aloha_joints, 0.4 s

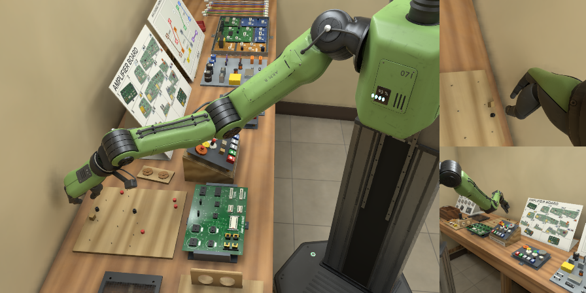R joints 35 34 64 -68 3, 594 -546 93, -17 -38 -91, 91 -41 0, 10, tips 15 29 124, 15 65 125, 7 44 74, -10 40 66. Torso joints 714. Base. Camera 935 222 894, -58 -51 -64, -65 76 -2
[0.611, 0.586, 1.114, -1.193, 0.059, 0.10, 0.015, 0.029, 0.124, 0.015, 0.065, 0.125, 0.007, 0.044, 0.074, -0.010, 0.040, 0.066, 0.714, 0.000, 0.000, 0.000]

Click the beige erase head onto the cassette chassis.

[0.507, 0.586, 1.210, -1.081, -0.158, 0.10, 0.015, 0.029, 0.124, 0.014, 0.065, 0.125, 0.007, 0.044, 0.074, -0.010, 0.040, 0.067, 0.714, 0.000, 0.000, 0.000]
